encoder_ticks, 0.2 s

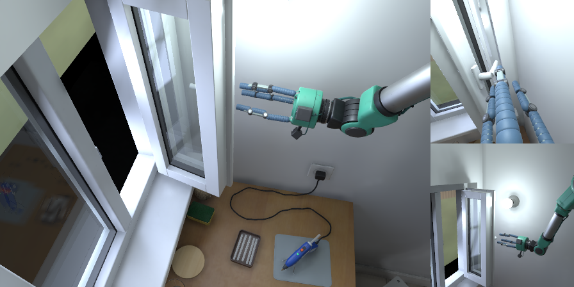R joints -11 13 35 104 -33 -67 -16, 816 299 1333, 76 65 1, 56 -66 50, 52. Torso joints 291. Camera 286 703 1965, 54 -31 -78, -53 -84 -3
1925,2190,2451,3235,1677,1290,1870,52,291

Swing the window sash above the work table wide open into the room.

1956,2143,2472,3296,1646,1252,1863,92,291
